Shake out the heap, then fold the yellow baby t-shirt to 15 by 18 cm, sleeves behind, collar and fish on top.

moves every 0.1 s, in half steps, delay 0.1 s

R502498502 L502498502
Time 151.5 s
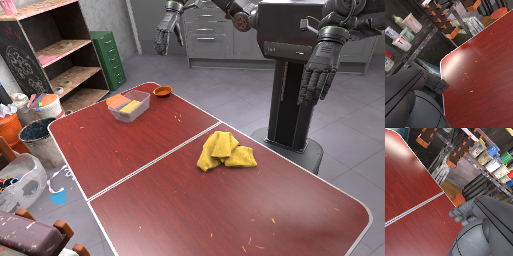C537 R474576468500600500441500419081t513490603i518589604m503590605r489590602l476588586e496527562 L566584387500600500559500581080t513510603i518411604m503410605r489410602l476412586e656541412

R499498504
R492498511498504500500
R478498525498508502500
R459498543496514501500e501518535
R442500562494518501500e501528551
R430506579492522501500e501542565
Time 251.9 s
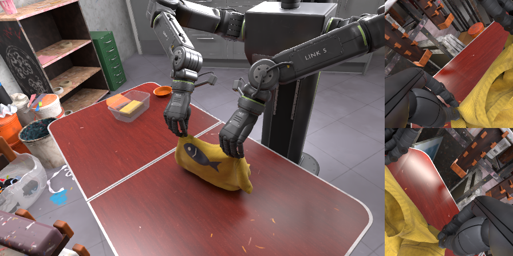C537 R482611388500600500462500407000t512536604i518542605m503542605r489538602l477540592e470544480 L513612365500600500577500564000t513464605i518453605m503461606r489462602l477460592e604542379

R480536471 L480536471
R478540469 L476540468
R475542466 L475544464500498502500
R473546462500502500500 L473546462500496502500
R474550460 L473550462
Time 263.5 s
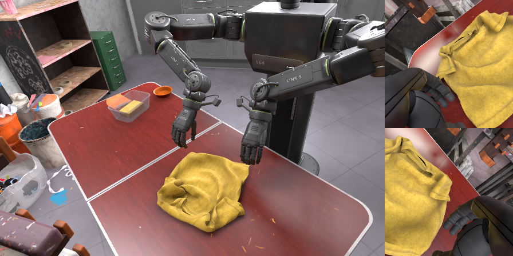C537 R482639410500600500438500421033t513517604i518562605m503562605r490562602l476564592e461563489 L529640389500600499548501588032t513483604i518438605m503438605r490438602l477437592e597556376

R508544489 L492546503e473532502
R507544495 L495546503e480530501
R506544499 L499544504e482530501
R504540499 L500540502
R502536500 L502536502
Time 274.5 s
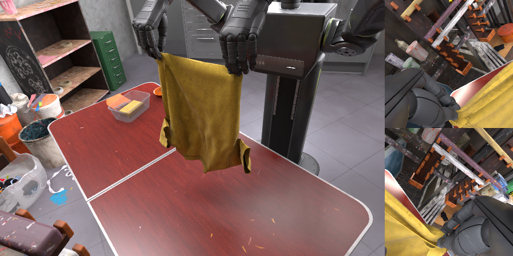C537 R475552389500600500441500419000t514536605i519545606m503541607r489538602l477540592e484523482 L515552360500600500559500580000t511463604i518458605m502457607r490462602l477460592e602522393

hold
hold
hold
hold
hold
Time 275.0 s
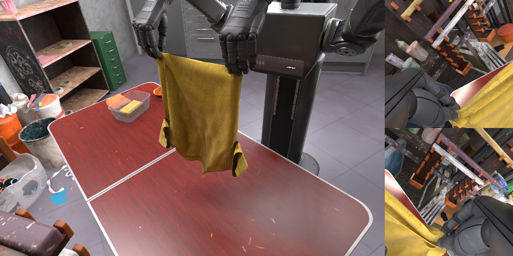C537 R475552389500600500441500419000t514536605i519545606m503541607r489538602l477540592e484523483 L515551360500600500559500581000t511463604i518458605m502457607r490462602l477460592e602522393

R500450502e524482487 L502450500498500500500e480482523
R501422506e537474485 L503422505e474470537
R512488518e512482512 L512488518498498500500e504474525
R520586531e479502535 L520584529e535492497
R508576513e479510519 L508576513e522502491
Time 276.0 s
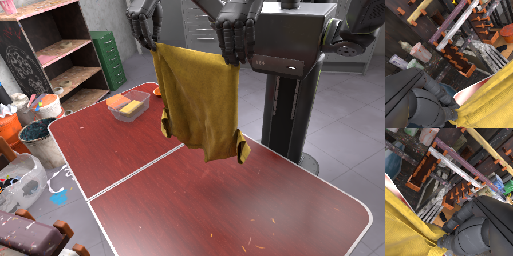C537 R473544387500600500441500419000t514536605i519545606m503541607r489538602l477540592e488520479 L513544357500600500558500581000t511463604i518458605m502457607r490462602l477460592e597519398

R529598539 L529596539e556504476
R507508509 L507510509e505504493
R480410473 L480410473e443508514
R475390462 L473390462
R494474489 L494474489
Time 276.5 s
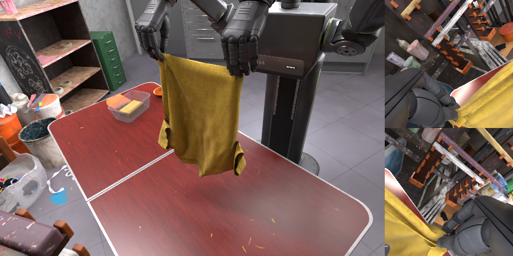C537 R475551390500600500441500419000t514536605i519545606m503541607r489538602l477540592e486520483 L515551360500600499558501581000t511463604i518458605m502457607r490462602l477460592e602518397

R519574525e475506533 L519574525
R527610538 L527612536
R512564518 L514564518
R495510493 L497510495
R488486484 L490486484
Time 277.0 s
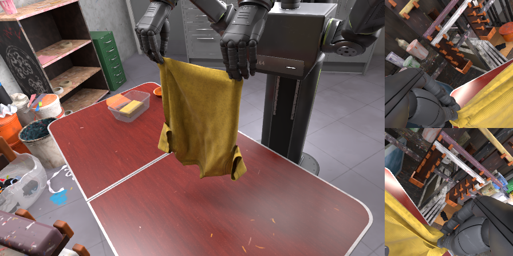C537 R475556390499600500441499419000t514536605i519545606m503541607r489538602l477540592e484521485 L515556361500600499558501581000t511463604i518458605m502457607r490462602l477460592e604519396

hold
L499492496
hold
hold
R502498500
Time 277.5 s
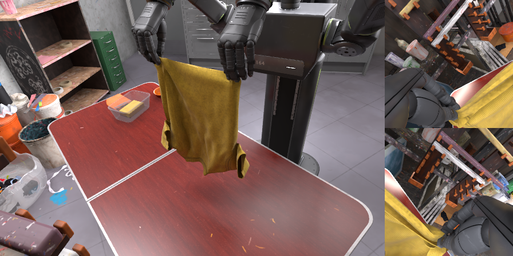C537 R474554388500600500441500419000t514536605i519545606m503541607r489538602l477540592e485522483 L514554359500600500559500581000t511463604i518458605m502457607r490462602l477460592e601520395

hold
hold
R502498502
hold
hold
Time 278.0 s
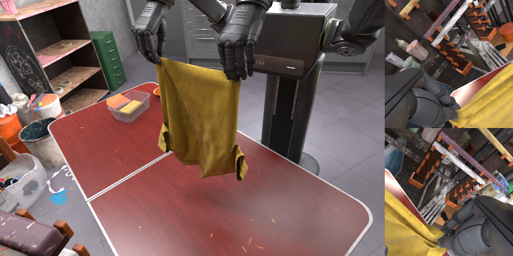C537 R474554388500600500441500419000t514536605i519545606m503541607r489538602l477540592e485522482 L514554359500600500559500581000t511463604i518458605m502457607r490462602l477460592e601520395

hold
hold
hold
hold
hold
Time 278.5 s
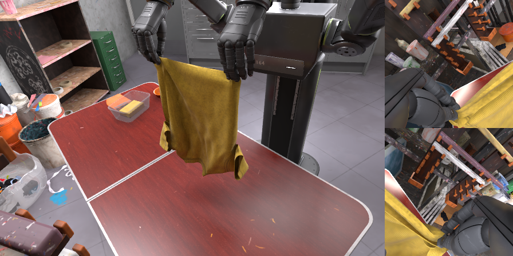C537 R474554388500600500441500419000t514536605i519545606m503541607r489538602l477540592e485522482 L514554359500600500559500581000t511463604i518458605m502457607r490462602l477460592e601520395

hold
hold
hold
hold
hold
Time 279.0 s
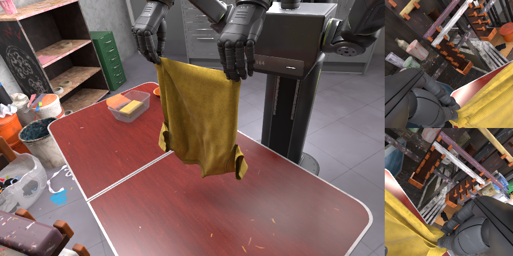C537 R474554388500600500441500419000t514536605i519545606m503541607r489538602l477540592e485522482 L514554359500600500559500581000t511463604i518458605m502457607r490462602l477460592e601520395

hold
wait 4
R500500500 L500500500
R495510493 L495510493
R488522482 L488524482
R480538471 L480540471
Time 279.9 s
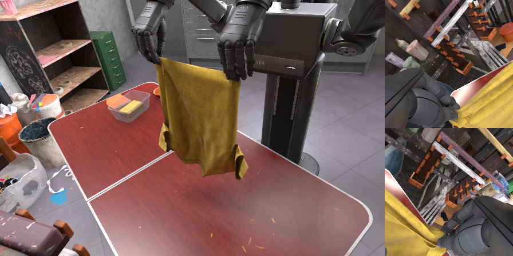C537 R474554388500600500441500419000t514536605i519545606m503541607r489538602l477540592e485522482 L513554358500600500559500581000t511463604i518458605m502457607r490462602l477460592e601520395

R473550462 L473550462500502500500
R468560455500500500500 L468560455
R465564450e498538447 L467564451
R463568448e500542443 L465568448
R463568448 L463568448e449562476
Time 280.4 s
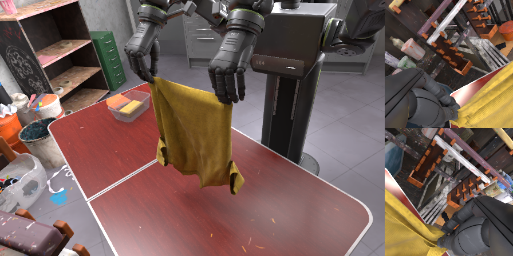C537 R468564380500600501441501419000t514536605i519545606m503541607r489538602l477540592e484527475 L508564351500600500559500581000t511463604i518458605m502457607r490462602l477460592e595527392

R465566450 L465568450e449566478
R466562453 L466564453
R470554459 L472556459
R477548466 L479548467
R488540484 L490540484
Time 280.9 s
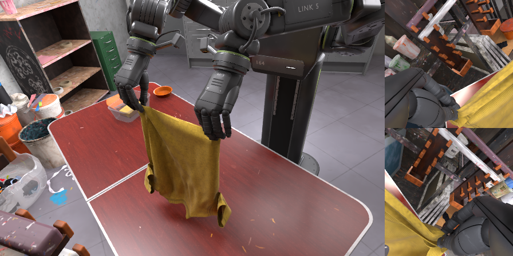C537 R461576371500600501441501419000t514536605i519545606m503541607r489538602l477540592e484536465 L501576341500600500559499581000t511463604i518458605m502457607r490462602l477460592e586537388

R502536500 L502536500
R512534516500500500500 L512536514e519514483
R517536525 L519536523e527510480
R520540529 L520540527e531506480
R522544531e474506525 L522544531
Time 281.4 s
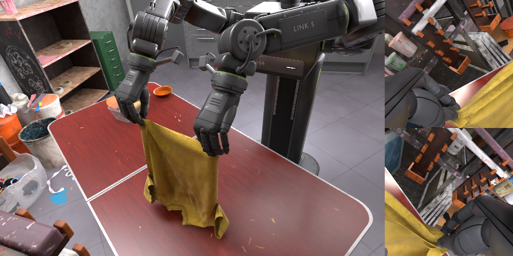C537 R460584370500600500441500419000t514536605i519545606m503541607r489538602l477540592e482539464 L501584341500600500559500581000t511463604i518458605m502457607r490462602l477460592e586541386

R525548534 L525548534
R527550538 L527550538
R528552541e474510528 L530552541
R530554543e472516528 L532556543
R534556545 L534556545
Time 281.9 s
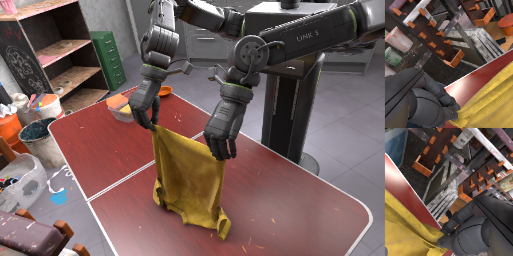C537 R465593376500600500441500419000t514536605i519545606m503541607r489538602l477540592e478539470 L505593347500600499559501581000t511463604i518458605m502457607r490462602l477460592e593540383

R534558547 L536558548
R535560550 L537560550
R537562552e472526524 L537562550e525516483
R539564552e472530524 L539564552e525520483
R541564552 L539564554
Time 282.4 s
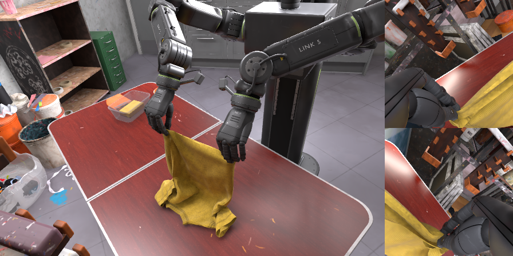C537 R471605385500600500441500419000t514536605i519545606m503541607r489538602l477540592e473541476 L511605355500600499559501581000t511463604i518458605m502457607r490462602l477460592e599540381

R539566554 L541564554
R540564556 L540564556
R540564556e477534517 L540566556e517534480
R540564556e475542517 L540566556e515542478
R541564554 L540566556
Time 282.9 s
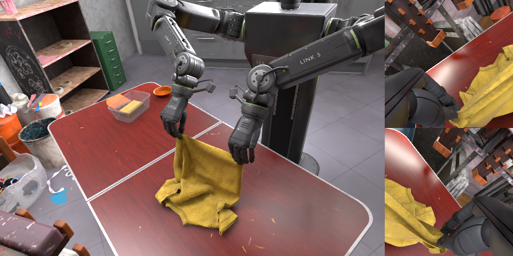C537 R479617395500600500441500419000t514536605i519545606m503541607r489538602l477540592e469546481 L519617365500600499559501581000t511463604i518458605m502457607r490462602l477460592e603544378

R541566554500500500500 L541566554
R541566554 L541564554
R539564554 L541564554
R539562554 L539562554
R539560552e492530501 L539560552e493530493
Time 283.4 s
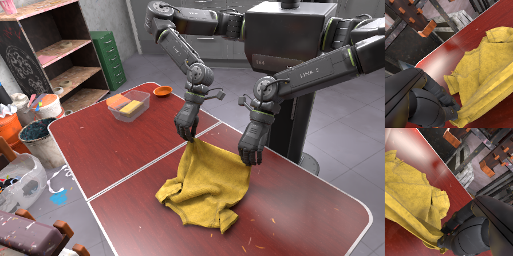C537 R486630405500600500441500419000t514536605i519545606m503541607r489538602l477540592e465554483 L526630376500600500559500581000t511463604i518458605m502457607r490462602l477460592e605551375

R539556552e492530499 L537556552
R537552552e494530497 L537552552
R535546550e492530501 L537548550
R535544550e497530495 L535544550
R534538547 L536538548
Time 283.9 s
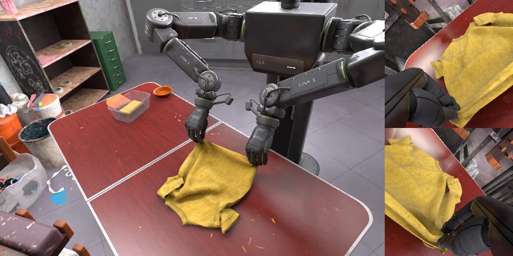C537 R493641415500600500441500419000t514536605i519545606m503541607r489538602l477540592e463560483 L533641385500600500559500581000t511463604i518458605m502457607r490462602l477460592e604557373

R534534547 L534534545
R532530543 L532530543
R530526541 L530526541
R527522536 L527522538e486512500
R525518534 L523518534e481504503
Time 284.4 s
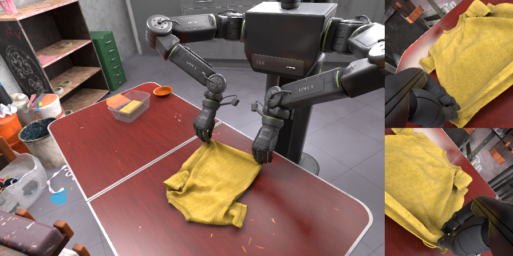C537 R499648423500600501441500419000t514536605i519545606m503541607r489538602l477540592e462565483 L539648394500600500559500581000t511463604i518458605m502457607r490462602l477460592e603562373

R517512525 L517512525
hold
R505502507
L504500503
hold
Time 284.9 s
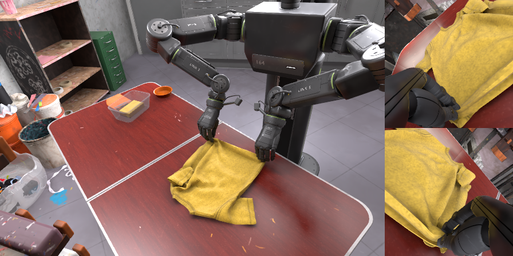C537 R502650427500600501441501419000t514536605i519545606m503541607r489538602l477540592e462568482 L542650398500600500559500581000t511463604i518458605m502457607r490462602l477460592e600563373

hold
R504504503498500500500t504537476i497479489m502486492 L504504503t508464476r500499500
R503510505t502525485i498488493m501494495r499506501l498506501 L506510503t506476486i498513493m502506495r499493501l499495501
R505512505t499501497i499504498m500511500r499515502l498517501 L505512505t503501498i500493500m501491498r499484501l498484501
R503510505t498482500i499515500m500521501r499523502l500522500 L506510503t502520501i500482500m501485499r499478500l500478500
Rt498478500i500516500m501518499r500519500 Lt502524501i499482500m501482499r500485500l501481499
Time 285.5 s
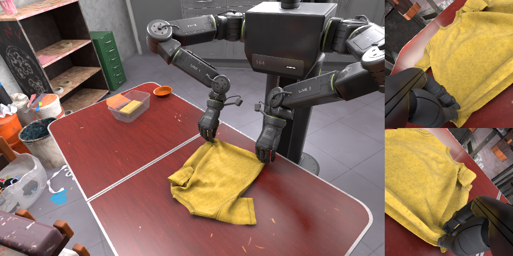C537 R503652428500600500441500419000t514537604i517547605m503544606r489543603l475545593e462569482 L543652398500600500559500581000t511462603i519456606m502454606r489456603l475455593e600564373

R502502502t498477501i500515501m501513499r501511499l501508499 Lt501523501i499483499m501486500r501492499
Rt500490500i500506500r501505499l501505499 L502500502t500510500i499493500m501493500r501494499l501495499
Rt500498501i500501500r501502499 Lt500502500
hold
R502496502 L502496502t500498500m500501500r500499500
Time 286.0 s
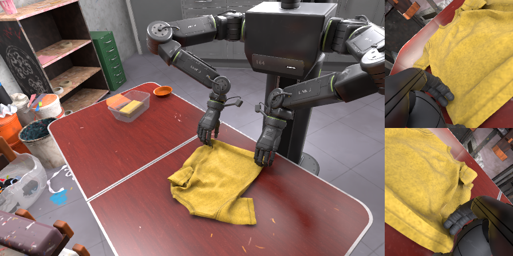C537 R503652428500600500441500419036t512515604i517564605m504563605r489563602l476564592e462570482 L543652398500600500559500581036t513486604i517437605m504437605r489438602l477436592e600565373

R500484502t500501500 L502488500
R497470504e499476510 L502476500
R495456503e498464516 L504466499
R493448505e497458522 L505458497
R487446506500496500500 L507454495500502500500
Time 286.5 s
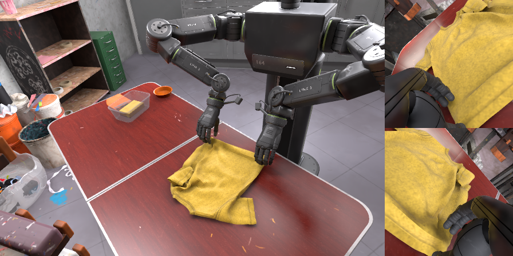C537 R503649428500600500441500419034t513516605i517563605m504563605r490563602l477565592e462567483 L543650398500600500559500581034t513484604i517437606m504438605r489437602l477435592e601563373

R481448507500492500500 L507452491500504500500
R471450508500488500500 L508452485500506500500
R461452506500486500500e487478575 L509452479500508500500e544456504
R451454505500484500500e483496590 L510452471500510500500e552458506
R441456504500482500500e483516601 L511454463500512500500e564472503
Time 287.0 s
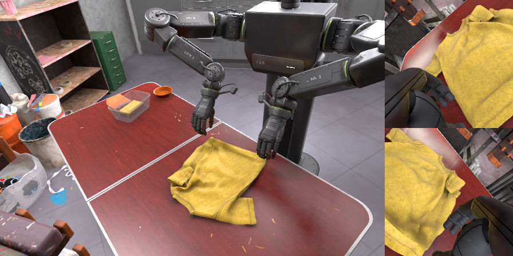C537 R498639429500600500445500416034t513516605i517563605m504563605r490563602l477565592e460560493 L545641396500600500561500579034t513484604i517437606m504438605r489437602l477435592e607556373

R429458502500482500500e485528605 L511456455500512500500e577490499
R419462500500484500500e492526600 L511460449500512500500e583508496
R411468499500484502500 L510464443500512500500e585518496
R409474499498486502500 L511470439500510500500e581524498
R409480499498486502500 L511476437500510500500e571528500
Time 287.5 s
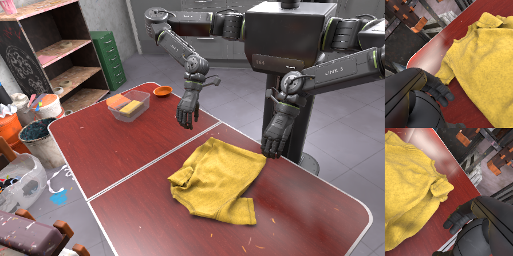C537 R485632429501600500455501411034t513516605i517563605m504563605r490563602l477565592e458563512 L546633388500600500567500574034t513484604i517437606m504438605r489437602l477435592e621553373

R411484497500488500500e503516547 L511480437500508500500
R417490498500488500500 L510484443500508502500
R428492498 L509488451498506502500e538514503
R449494501498494502500 L507492467e524514501
hold
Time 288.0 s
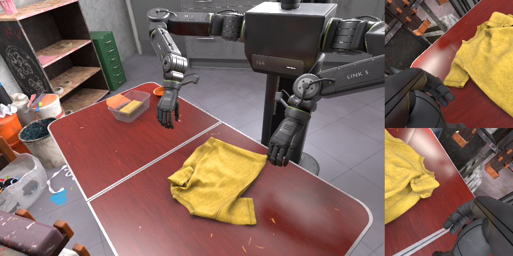C537 R468629429501600500463501407034t513516605i517563605m504563605r490563602l477565592e459565521 L548629376500600500572500570034t513484604i517437606m504438605r489437602l477435592e633557373

L503498492500502500500
hold
R500500500
hold
R503500496t500497500i500502500m500502500r500503500l500503500 L500498500
